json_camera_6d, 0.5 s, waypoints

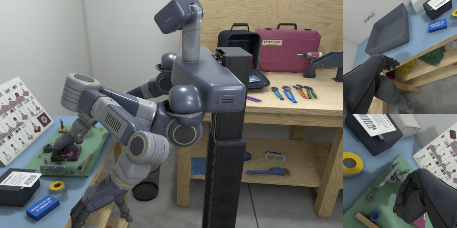R -436 193 1152, -5 84 53, -99 2 -11, 3, tips 18 34 106, 18 58 108, 6 44 66, -10 41 59, -22 41 53. L -163 257 674, 0 91 42, 100 -3 8, 96, tips 15 12 123, 21 -106 124, 4 -106 125, -13 -107 122, -28 -104 102. Base. Camera 699, 1 -91 -42
{"right": {"position": [-0.436, 0.193, 1.152], "rotation": [0.105, 0.536, -0.838, -0.993, 0.016, -0.114], "gripper": 0.003, "thumb": [0.018, 0.034, 0.106], "index": [0.018, 0.058, 0.108], "middle": [0.006, 0.044, 0.066], "ring": [-0.010, 0.041, 0.059], "little": [-0.022, 0.041, 0.053]}, "left": {"position": [-0.163, 0.257, 0.674], "rotation": [-0.086, -0.418, 0.905, 0.996, -0.032, 0.080], "gripper": 0.096, "thumb": [0.015, 0.012, 0.123], "index": [0.021, -0.106, 0.124], "middle": [0.004, -0.106, 0.125], "ring": [-0.013, -0.107, 0.122], "little": [-0.028, -0.104, 0.102]}, "base": [0.000, 0.000, 0.000]}

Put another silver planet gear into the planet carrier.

{"right": {"position": [-0.463, 0.128, 1.188], "rotation": [0.384, 0.510, -0.770, -0.919, 0.133, -0.370], "gripper": 0.000, "thumb": [0.017, 0.035, 0.106], "index": [0.019, 0.056, 0.107], "middle": [0.006, 0.045, 0.066], "ring": [-0.010, 0.042, 0.060], "little": [-0.021, 0.040, 0.054]}, "left": {"position": [-0.163, 0.257, 0.674], "rotation": [-0.086, -0.417, 0.905, 0.996, -0.032, 0.080], "gripper": 0.096, "thumb": [0.015, 0.012, 0.123], "index": [0.021, -0.106, 0.124], "middle": [0.004, -0.106, 0.125], "ring": [-0.013, -0.107, 0.122], "little": [-0.028, -0.104, 0.102]}, "base": [0.000, 0.000, 0.000]}
